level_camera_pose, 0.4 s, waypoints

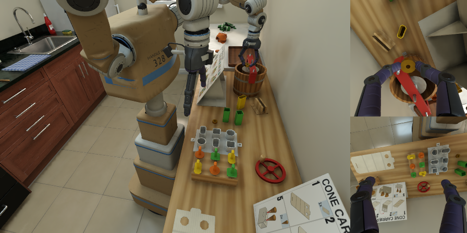R 41 307 447, 0 100 0, 39 0 92, 126, tips 0 -74 146, 0 74 147. L 383 491 1008, -1 100 -1, -81 -1 59, 24, tips 0 20 146, 0 -21 146. Base. Camera 760, -4 65 76, 100 6 0
R510577362500600500539500592126t500500500i500500500 L596623502499600499419499559024t500500500i500500500 B500500500

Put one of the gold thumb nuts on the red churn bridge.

L607625511500600499403500523009t500485495i500522492
